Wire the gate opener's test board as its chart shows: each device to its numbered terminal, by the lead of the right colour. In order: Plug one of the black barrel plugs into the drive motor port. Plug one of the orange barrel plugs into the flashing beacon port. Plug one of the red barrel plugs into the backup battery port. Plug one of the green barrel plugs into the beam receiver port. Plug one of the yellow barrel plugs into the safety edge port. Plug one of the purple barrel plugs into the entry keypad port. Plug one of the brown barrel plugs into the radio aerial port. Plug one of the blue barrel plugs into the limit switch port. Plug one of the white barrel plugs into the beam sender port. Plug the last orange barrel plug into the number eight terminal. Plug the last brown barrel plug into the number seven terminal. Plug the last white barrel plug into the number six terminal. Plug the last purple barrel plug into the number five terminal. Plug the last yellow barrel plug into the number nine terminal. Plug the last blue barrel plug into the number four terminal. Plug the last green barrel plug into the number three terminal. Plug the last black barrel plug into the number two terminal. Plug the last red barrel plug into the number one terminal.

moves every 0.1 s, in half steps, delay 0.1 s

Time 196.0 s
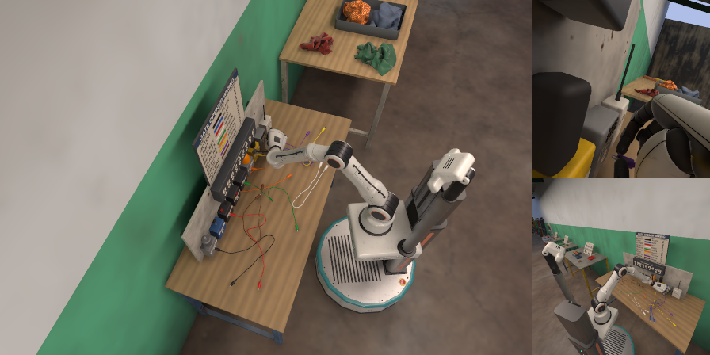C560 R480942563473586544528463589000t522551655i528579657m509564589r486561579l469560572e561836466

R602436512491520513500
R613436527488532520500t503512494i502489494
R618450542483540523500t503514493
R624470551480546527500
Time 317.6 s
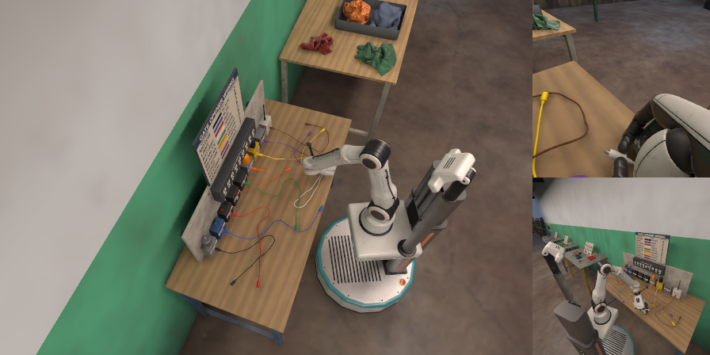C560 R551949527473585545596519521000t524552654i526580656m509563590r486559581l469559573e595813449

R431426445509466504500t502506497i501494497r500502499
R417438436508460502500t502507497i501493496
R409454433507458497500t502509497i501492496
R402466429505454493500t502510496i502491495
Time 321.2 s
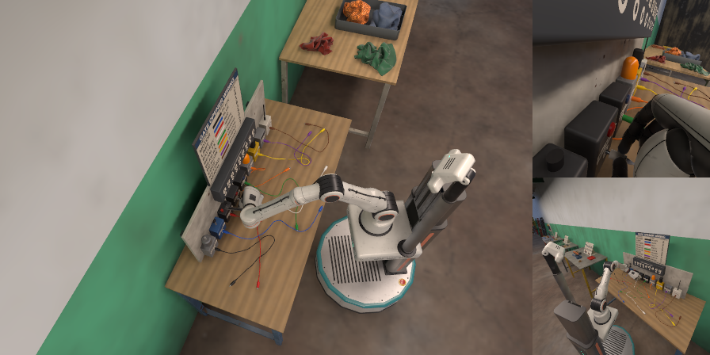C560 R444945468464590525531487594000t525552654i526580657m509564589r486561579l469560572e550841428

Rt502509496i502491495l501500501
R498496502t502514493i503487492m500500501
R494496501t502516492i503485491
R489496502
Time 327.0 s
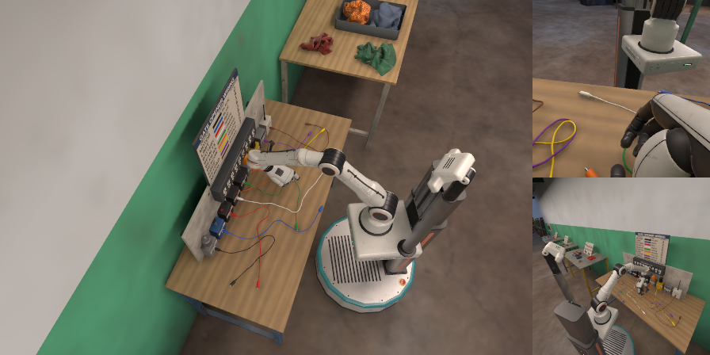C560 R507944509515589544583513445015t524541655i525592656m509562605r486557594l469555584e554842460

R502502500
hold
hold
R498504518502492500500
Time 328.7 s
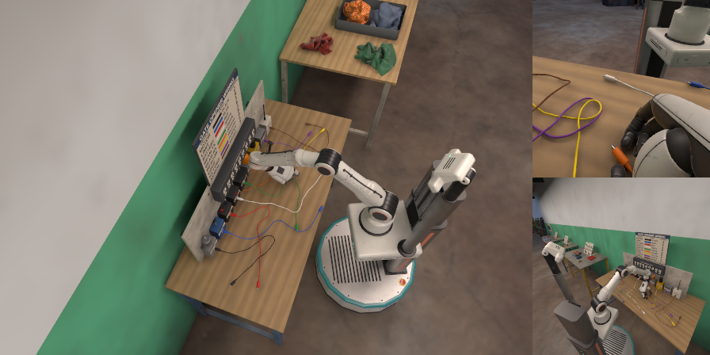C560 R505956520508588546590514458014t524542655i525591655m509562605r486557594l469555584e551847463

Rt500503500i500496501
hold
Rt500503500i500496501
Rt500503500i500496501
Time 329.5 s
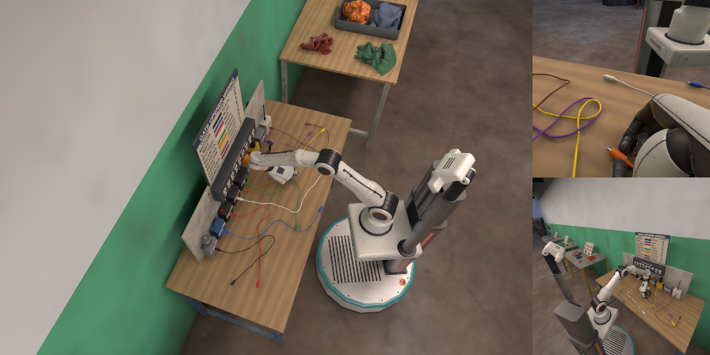C560 R505956520508588547590514458002t524548655i526581657m509562605r486557594l469555584e551847463

Rt501510496i501493496m500499495r500500496l501501496
Rt501510496i501492496r500500496
Rm500500495r500500496l501501496
Rm500500495r500500496l501501497
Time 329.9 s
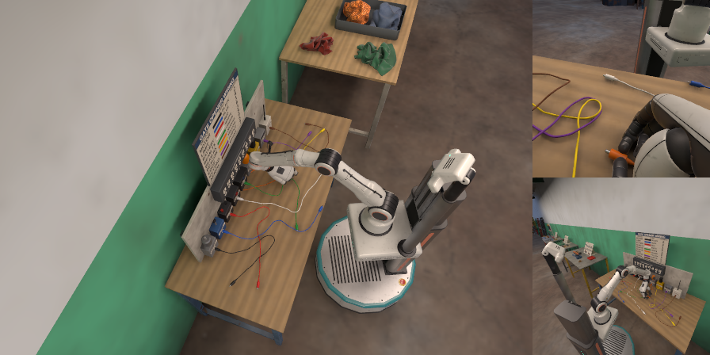C560 R505956520508588547590514458000t524551653i526580656m509561601r486557590l470556581e551847463

Rr500500496l501501497
Rm500500496r500501496l500501497
R504490499t502509496i502491496m500500496r500501496l500501497
R509476498502500502500t502510496i502490496m500500496r499501496l500501497
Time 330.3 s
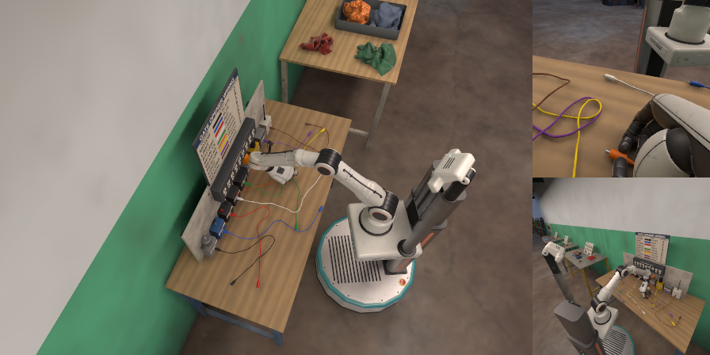C560 R505956520508588547590514458000t524551653i526580656m509561596r486558585l470557577e551847463

R513450496501498504500t501508497i501492496m500501496r499501496l500501497
R518422493501492506500t501505499i501495498
R512402490500476510500t501506498i501494497m500502498r500502498l500501498
R502392490498454512500t501505498i501495498m500502498
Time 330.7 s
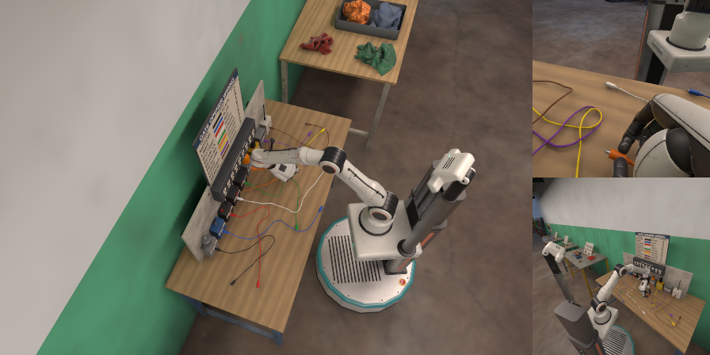C560 R507946519504588547590517461000t524551654i526579656m509562590r486559581l469559573e557839461

R491394492498440510500t501506497i501494497r500502499
R485408495499434506500t501508497i501493496
R478420498500430502500t502509496i502492495
R473426501502430500500t502510496i502491495
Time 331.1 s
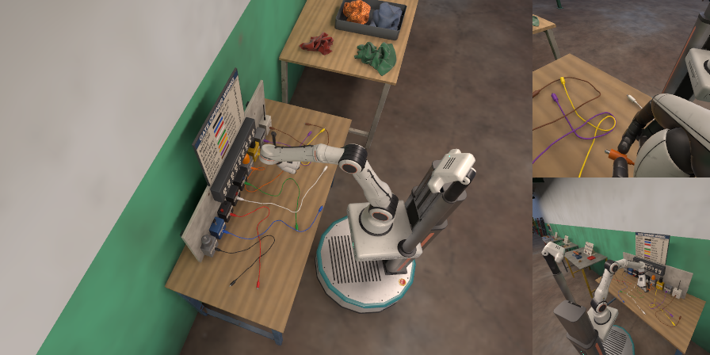C560 R504924518477588542597525501000t524551654i526580656m509564589r486561580l469560572e575822451

R469434500504430499500i502490495
R467438500507430495500t502511496i501489495
R463440503511430494500t502511495
R460444504514432493500
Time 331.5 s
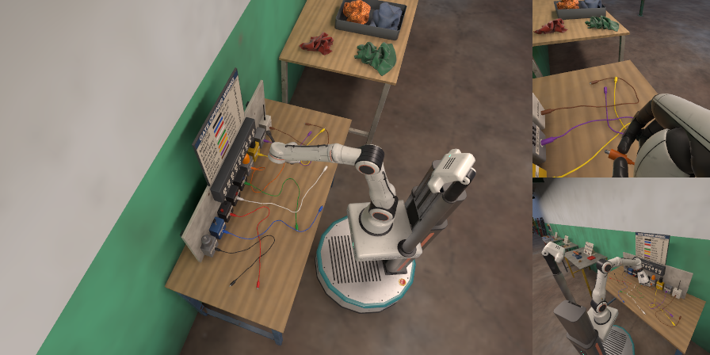C560 R496909517459588526582523552000t524552654i526579657m509564588r486561580l469560572e589815445

R456448505516434489500
R450448506518436489500
R443458509518446491500
R438468514517460495500
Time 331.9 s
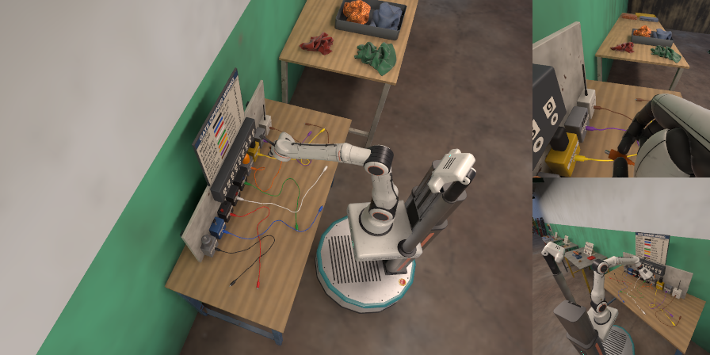C560 R486898518457589514547509588000t524552654i526579657m509564588r486561580l469560572e595812442

R444482515511478498500
R459494512506492501500
R476500507
hold
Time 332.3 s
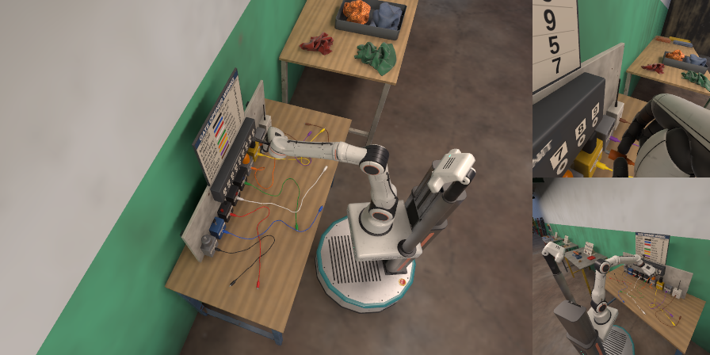C560 R474894521458590513528499596000t524552654i526579657m509564588r486561580l469560572e591814444

R500498500t502509496i502491495
Rt502506497i501494497r499501499
R502498500500500502500t502505498i501495498
hold
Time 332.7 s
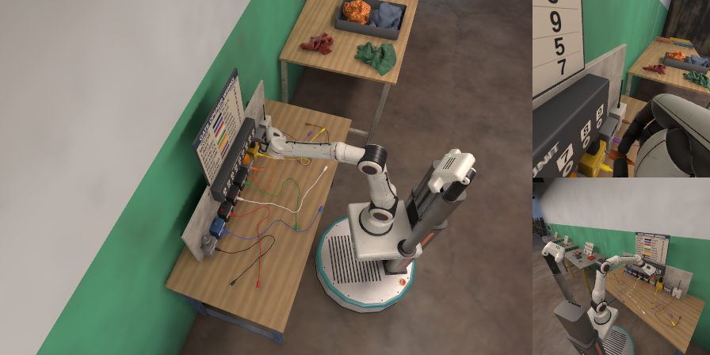C560 R473894521457589513528499596000t524552654i526579657m509564588r486561579l469560572e590814444

Rt501505498i501495497
hold
hold
R502498498
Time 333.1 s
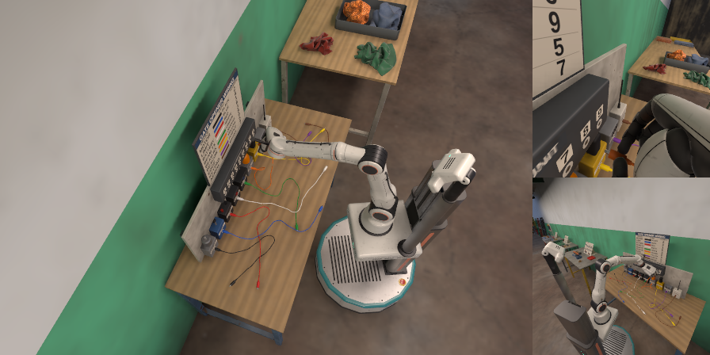C560 R473894521456589513528500596000t524551655i526579657m509564588r485561579l469560572e590814444

hold
hold
R491496504497500493500
R478496510496500489500
R471498513498500491500
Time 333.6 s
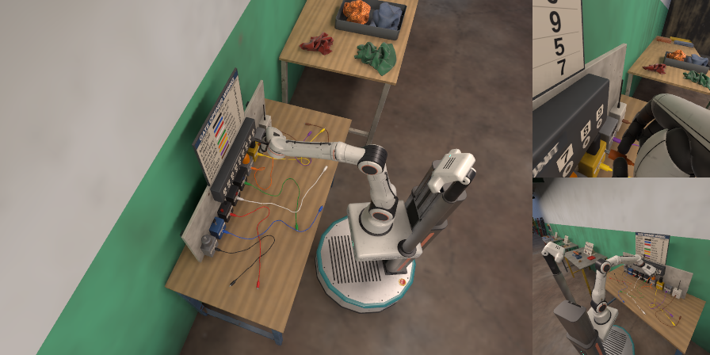C560 R472894521458590513528500596000t524551655i526579657m509564588r485561579l469560572e589815445

R474498509t501507497i501494497
R480496506t501506497i501495497
R485498505t501505498
R489498506
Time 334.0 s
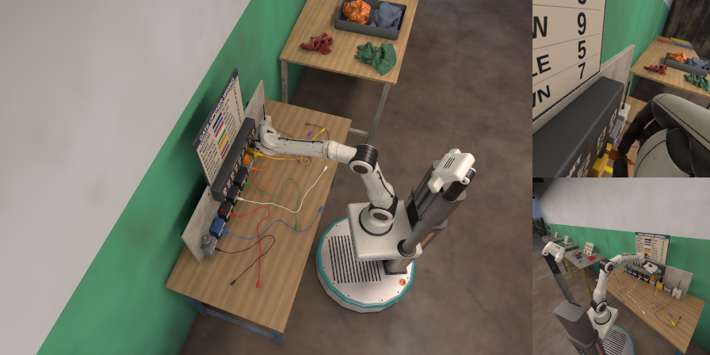C560 R467894524462592511528500596000t524551654i526579657m509564588r485561579l469560572e582818447

R491498504
hold
hold
Rt502507497i501493497
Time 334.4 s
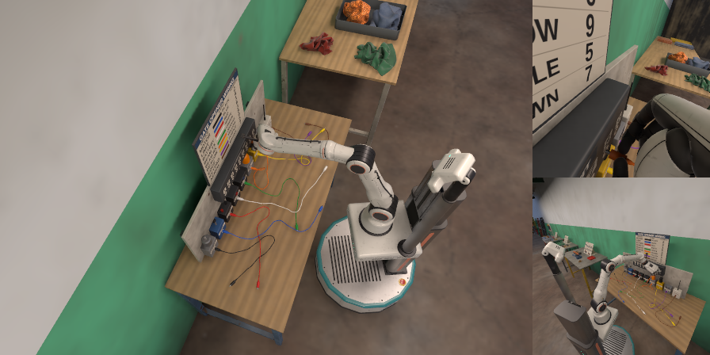C560 R465894525462592511528500596000t524551654i526580657m509564588r485561579l469560572e580819448

Rt502508496i502492496
Rt502510495i502490495m500500501l500500501
R498496500t503515493i503486492r500500501
R494494499t503516492i503485491
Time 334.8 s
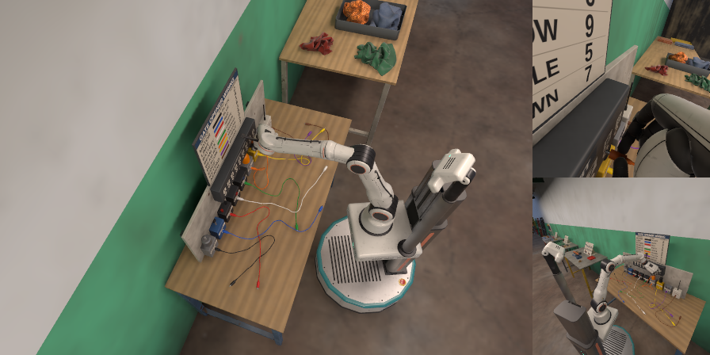C560 R465894525461592512528500596000t524552654i526580657m509564589r485561579l469560572e580819448

R490496500i503484491r500500499
R487496502r500500499
R483496503
R481496502
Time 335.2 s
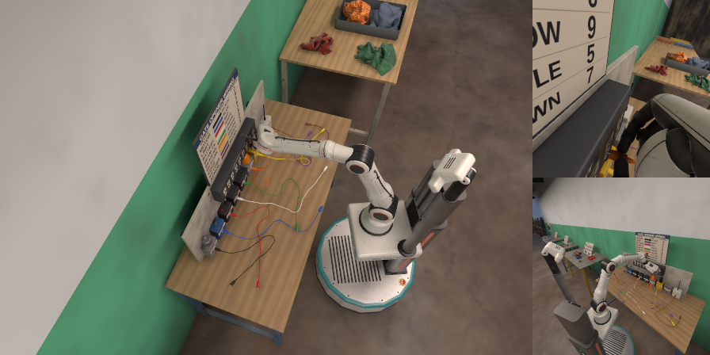C560 R464894525462592512529500596000t523552654i527580657m509564589r486561579l468560573e579819449

R483498503
R485498501
R485498501
hold
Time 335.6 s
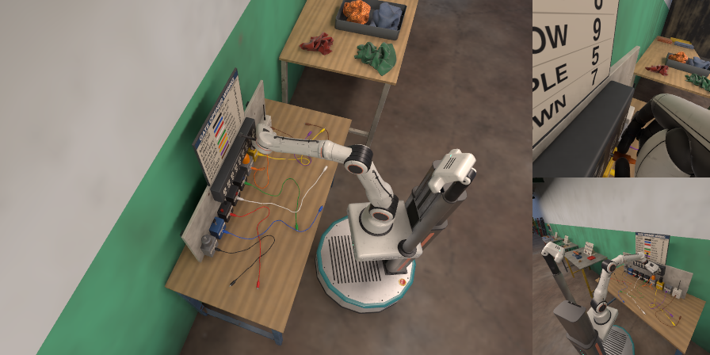C560 R462893526461592512529500596000t521553654i527580657m509564589r486561579l468560573e577820449

hold
R492496498t507516493l501500500
R496496497
R501498496
R503498495
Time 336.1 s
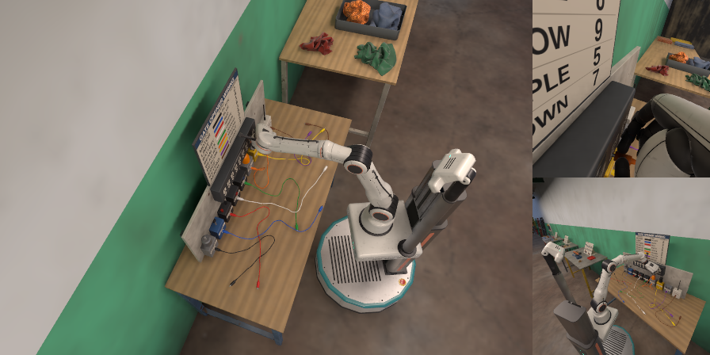C560 R462893526461591512528500596000t521553654i527580657m509564589r486561579l469560572e577820449

R505498495500500500500
hold
hold
Rt504515492
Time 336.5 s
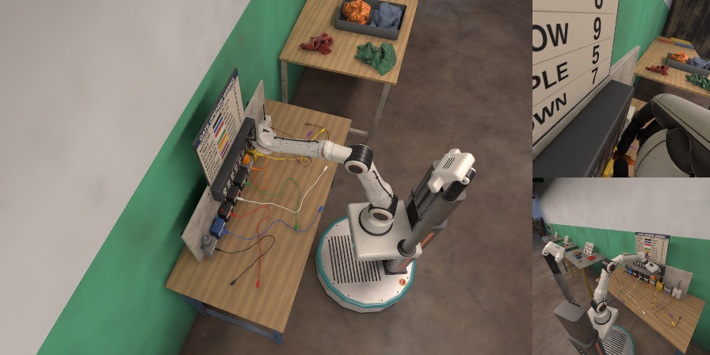C560 R462894525461591512528500596000t524553655i527580657m509564589r486561579l469560572e578820449

Rt502507497i500492496
Rt500499500i500500501
Ri500501500
Rt500498500i501502500
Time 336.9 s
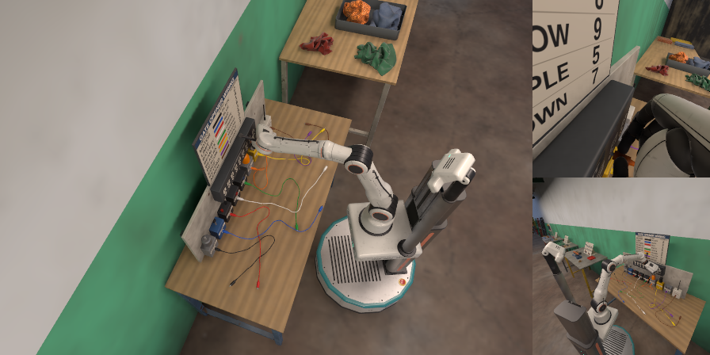C560 R462893525461591512528500596000t523552655i526580658m509564589r486561579l469560572e578820449

Rt500498499i500503499
Rt500497500i500504500
Rt500497500i499505500m500498506r500500504l500500503
Rt501498500i499503499m500497510r500499506l501497507
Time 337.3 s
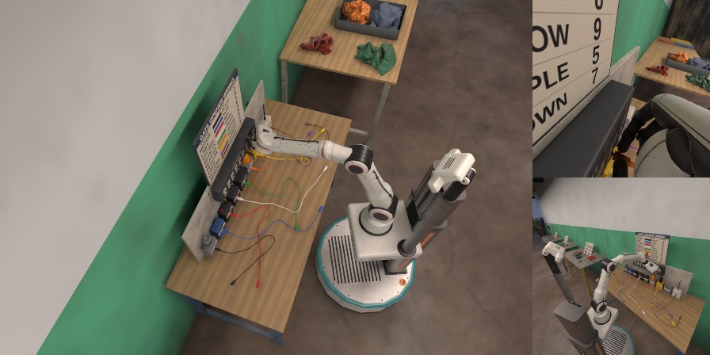C560 R462893525461591512528500596003t523549654i527584657m509564589r486561579l469560572e578820449

Ri499501499m500498511r500497510l502495506
Rm499500509l501497506
R511500498m499501506r500500504l500501504
R520504494r500500503l500501504
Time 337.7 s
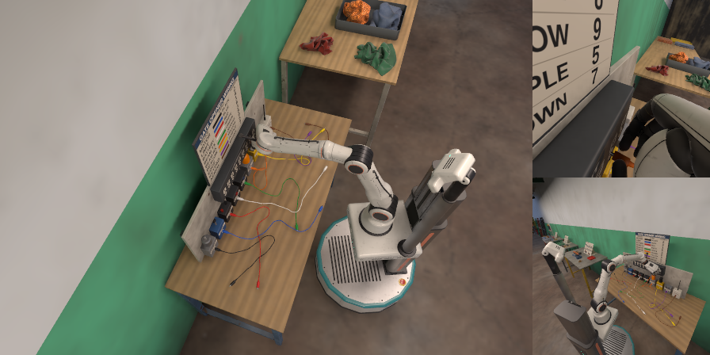C560 R462893525461591512528500596005t524547654i526586657m509561601r486558589l470555580e578820449

R526506491m500500502r500500503
R528506491
R522504494r500499502l501499501
hold
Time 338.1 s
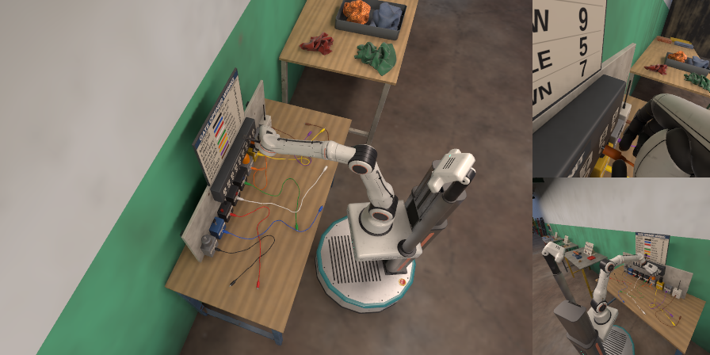C560 R467895523461591512528500596005t524547654i526586657m509562605r486558593l469556584e582818447

hold
R502498498
hold
Rt500505500i500495500
hold
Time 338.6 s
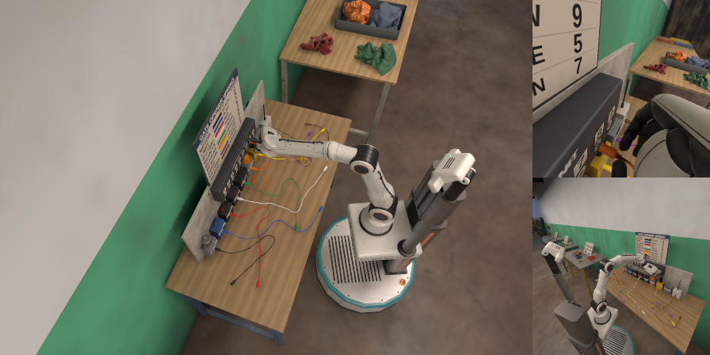C560 R468895523461591512528500596005t524547654i526586657m509562605r486557594l470555584e583817447

Ri500495500
Rt500503500i500495500
Ri501495500
Rt500503500i501494500
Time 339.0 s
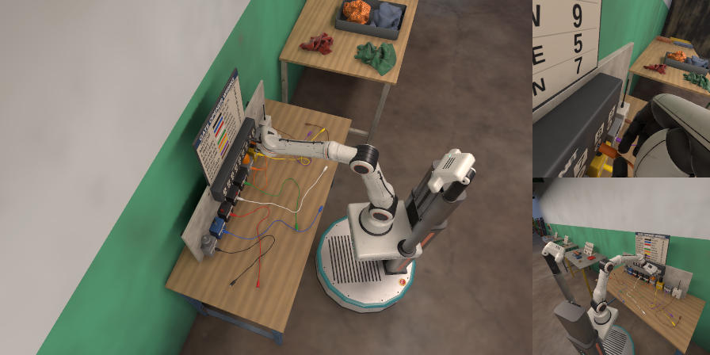C560 R468895523461591512528500596000t524552655i526581657m509562605r486557594l470555584e583817447

Rt500498500i501494499
Rt501504498i501495497m500500499r500500499l500500499
Rt502511495i502490494m500500496r500500496l500501497
Rt502518491i503485490m500500495l501501496
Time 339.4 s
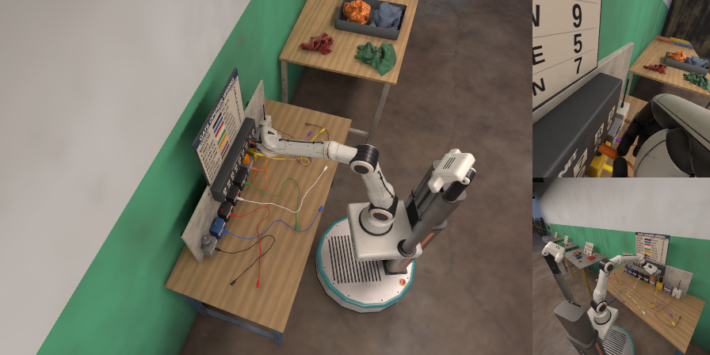C560 R468895523461591512528500596000t524552655i527576657m509561605r486557594l470555584e583817447

R498498500t502517492m500500495r500500496l501501496
R491496502m500500495r500500496l501501496
R487494504t502512494i503488493m500500496r500500496
R481490502t502509496i502490495m500500496r500501496l500501497
